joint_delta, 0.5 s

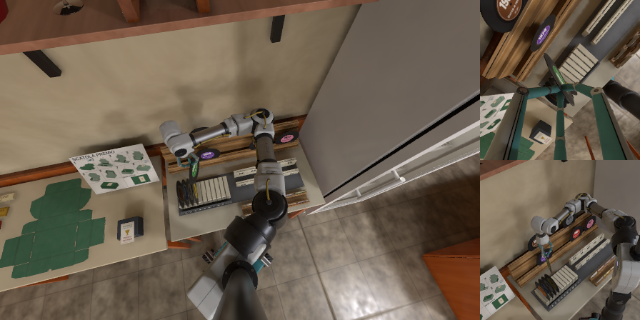R joints 76 52 -76 123 84 -99 -83, 489 -199 348, -1 -2 -100, -89 45 0, 0, tips 0 -3 199, 6 4 199, -4 3 199. Torso joints 530. Base. Head -49 64. Camera 16 -56 1269, 28 -32 -90, -75 -66 0

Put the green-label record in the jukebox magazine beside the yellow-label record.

R433475423558404556381525t500519492i476485488m522487488 B500500500 E501500
